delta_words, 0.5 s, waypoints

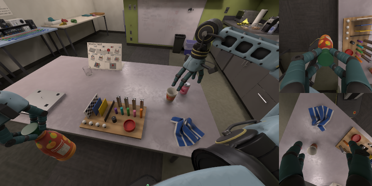R 234 310 386, 0 100 0, -90 0 -43, 112, tips 19 -66 131, 19 66 131, -19 66 131, -19 -66 131. L -308 278 128, 0 100 -1, 28 1 96, 16, tips 19 16 130, 19 -16 130, -19 -13 130, -19 12 130. Base. Camera 1425, 0 71 71, 100 0 0

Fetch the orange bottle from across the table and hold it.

R right 1 L right 1 up 2 near 1 tipaway 0 close 15t499475487i504537475m504528483r504472484 B503503498
